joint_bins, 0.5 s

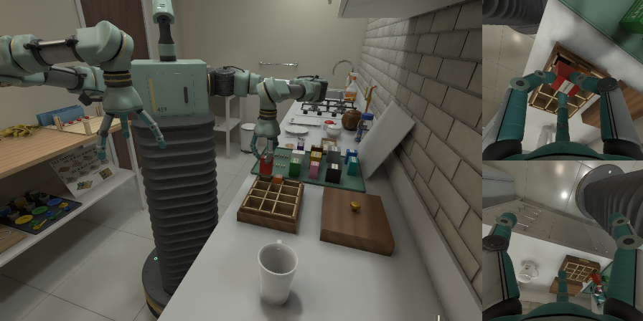R joints 108 33 -86 112 -112 119 86, 422 -121 283, 0 0 -100, -70 71 0, 142, tips 0 -82 146, 71 41 146, -71 41 146. L joints 80 71 -76 140 -128 117 144, 320 306 145, -1 0 -100, -42 91 0, 27, tips 0 22 146, 19 -10 146, -19 -11 146. Torso joints 462. Base. Camera 1082 -7 533, -86 25 -44, 27 96 1

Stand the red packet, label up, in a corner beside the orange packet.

128 128 128 128 128 128 128 254 128 128 128 128 128 128 128 128 128 122 126 125 130 119 126 136 23 128 127 127 128 128 128 127 128 128 128 128 128 128
